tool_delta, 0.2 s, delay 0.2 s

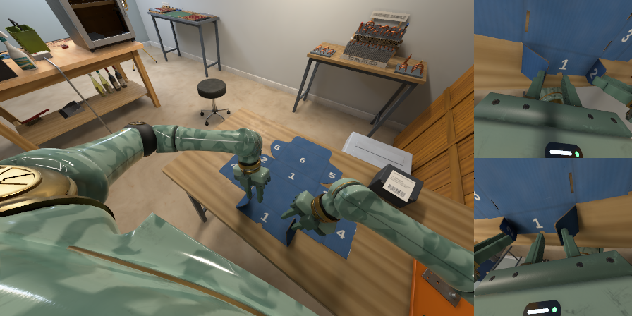R 170 517 158, -39 92 6, 70 34 -63, 34. L 62 516 241, 17 92 -36, 79 -34 -51, 34. Base. Camera 592, 0 78 63, 100 0 0

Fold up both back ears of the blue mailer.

R514528460492500500525 L515473460508500500526 B500500500
